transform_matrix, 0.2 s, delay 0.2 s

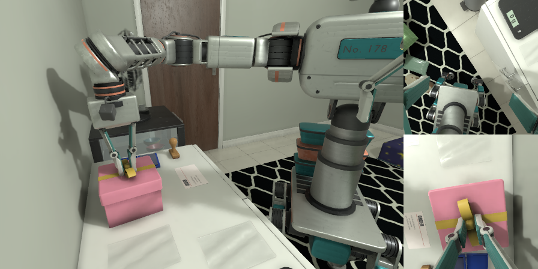R 580 -592 117, -2 3 -100, 77 -63 -3, 17. L 494 -29 264, 0 0 -100, 0 -100 0, 144. Camera 928 -241 386, -86 -35 -38, -37 93 -2
right matrix: 0.634 0.773 -0.020 0.580 0.774 -0.633 0.028 -0.592 0.009 -0.033 -0.999 0.117; gripper: 0.017
left matrix: 1.000 0.004 0.000 0.494 0.004 -1.000 -0.002 -0.029 0.000 0.002 -1.000 0.264; gripper: 0.144

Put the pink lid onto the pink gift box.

right matrix: 0.634 0.773 -0.020 0.580 0.773 -0.633 0.028 -0.591 0.009 -0.033 -0.999 0.113; gripper: 0.032
left matrix: 1.000 0.004 0.000 0.495 0.004 -1.000 -0.001 -0.029 0.000 0.001 -1.000 0.264
